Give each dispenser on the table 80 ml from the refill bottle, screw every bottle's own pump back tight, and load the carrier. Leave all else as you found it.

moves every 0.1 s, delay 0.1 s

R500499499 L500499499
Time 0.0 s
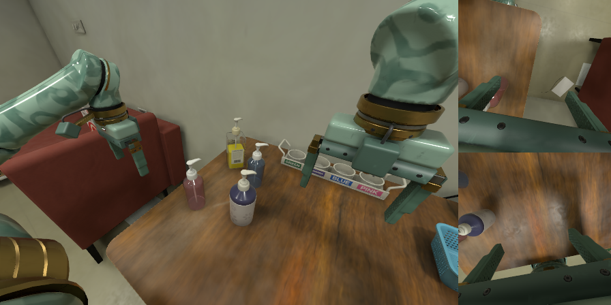C535 R546552300500600500581500441110e590501243 L435569341500600499419500558110e381545305 E535535

R500497499 L500497499
R499490499e497490497 L499490499e499490498
R498481498501500500500e494481495 L499482499501500500500e498481497
R498474497e492474493 L499475498e497473497
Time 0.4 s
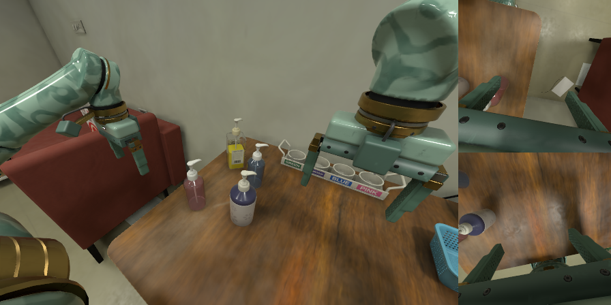C535 R546552301500600500581500441110e590502243 L436569342500600499419501558110e381546305 E535535

R499472498e491473493 L499471497e498472499
R501469500e489472493 L500469499e500472500
R501475500e491477495 L500474500e500475500
R500480499e493481496 L500480500e499479499
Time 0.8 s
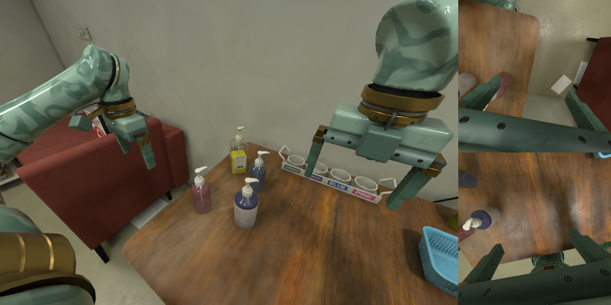C535 R549550306500600501581501441110e590499244 L439567347500600500419500558110e384543310 E535535

R500484500e494483497 L500484500e499482499
R500483500e494483497 L500483500e499482499
R500484500e495484498 L500483500e499481499
R501484500e494483498 L501483500e500480499
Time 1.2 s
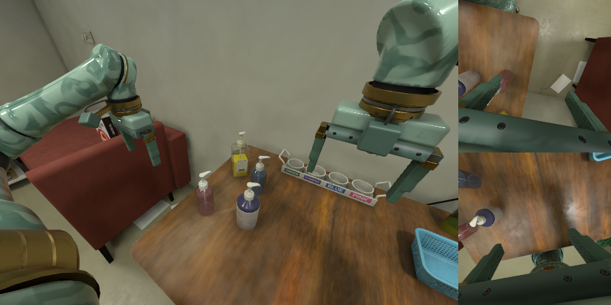C535 R551550308500600501581501441110e589500246 L441568349500600500419500558110e386543312 E535535

R501487501e495485499 L501486500e499481499
R501493501499500500500e497490500 L500493500499500500500e499487499
hold
R500501500 L500500501
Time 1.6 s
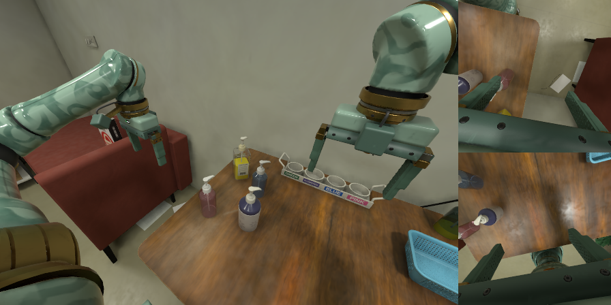C534 R554553312500600500581500441110e589502248 L443570352500600499419501558110e388543315 E535535

hold
hold
hold
R501498498501501500500 L500499499
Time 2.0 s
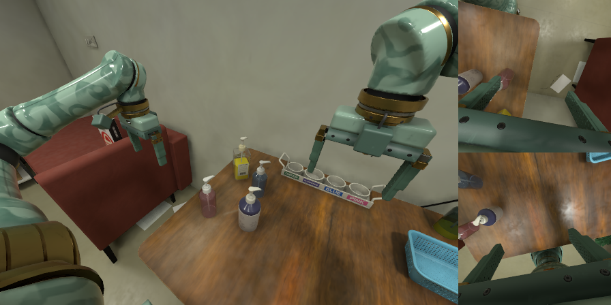C535 R553553311500600500581500441110e589501248 L443570352500600499419501558110e388542315 E535535

R504498498501505500500
R509498496500511500500
R515497494500518499500
R521497492500524499500
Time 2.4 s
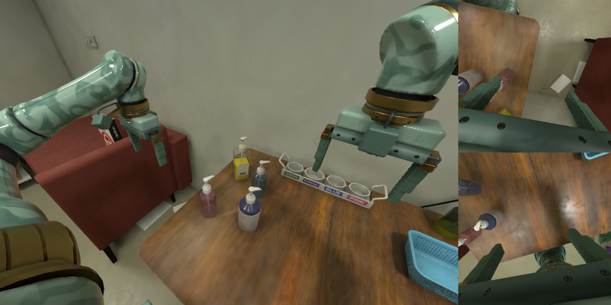C535 R557553310500600501571500430110e592501246 L443570352500600499419501558110e388542315 E535535

R526496490500529500500
R530496487500535500500e519503484
R533496485501540499500e521504481
R535497482501544499500e521504479
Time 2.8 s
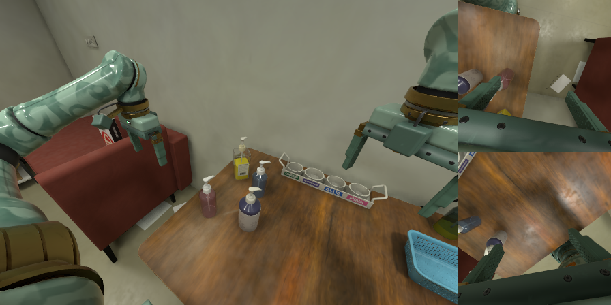C535 R569551305501600501529501404110e599502239 L443571353500600499419501558110e388543315 E535535

R537497480500547500500e521504475
R538498477500550500500e521505474
R537499475500552500500
R536500474500552499500
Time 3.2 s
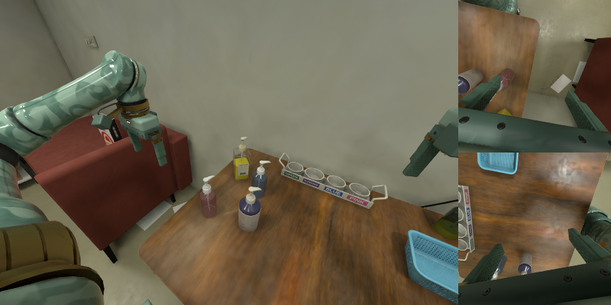C535 R585551296501600501459501409110e608504227 L443570352500600499419501558110e388543315 E535535

R534501473500551499500
R531502473500549500500
R528503473500548500500
R525503474500544500500
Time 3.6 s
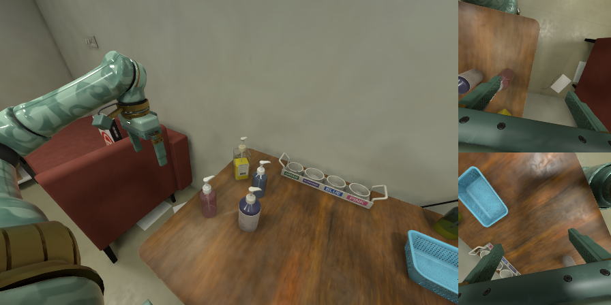C535 R598552285501600501409501459110e615507215 L443570353500600499419501558110e388543315 E535535

R521503476500540500500
R518503479500535500500
R514503482499530500500
R511502486499524500500
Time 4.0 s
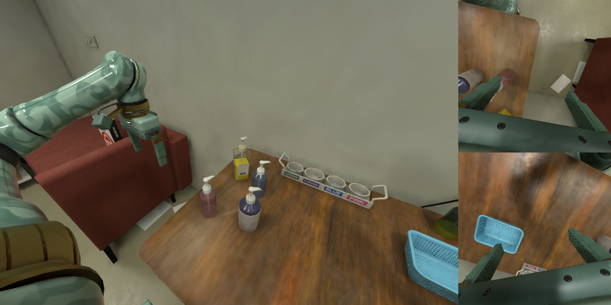C535 R606553277501600500400501505110e618510207 L443570353500600499419501558110e388543315 E535535

R507501490500517500500
R504501493500510500500
hold
hold
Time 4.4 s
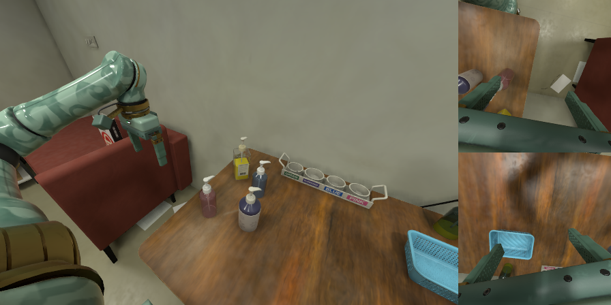C534 R609554273500600500404500527110e619512203 L443570353500600499419501558110e388543315 E535535

hold
hold
L500500500
L500501501501502500500
L501503502501503499500
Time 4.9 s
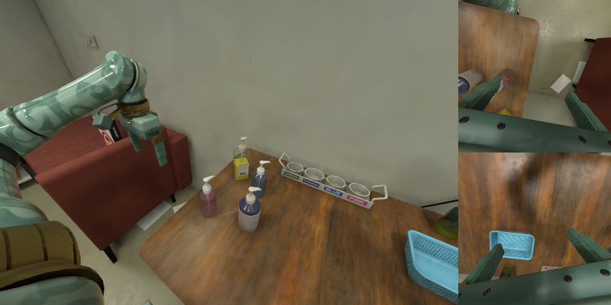C535 R609554273500600500404500527110e619512203 L443571353500600499419501558110e388542315 E535535

L502505503501504499500
L502507505502505499500
L503508507503507499500e500506500
Re501502500 L504509508504509498500e501508501
